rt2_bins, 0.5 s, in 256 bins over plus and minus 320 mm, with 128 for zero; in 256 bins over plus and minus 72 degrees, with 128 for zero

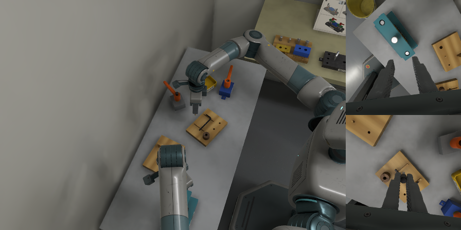R 596 -165 174, 0 5 -100, 31 -95 -4, 13. L 519 242 320, 0 0 -100, 87 -50 0, 40. Camera 345 535 1370, 24 -46 -86, -93 -37 -6

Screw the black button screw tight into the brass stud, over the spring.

0 113 76 136 132 127 128 255 128 128 128 128 128 128 176
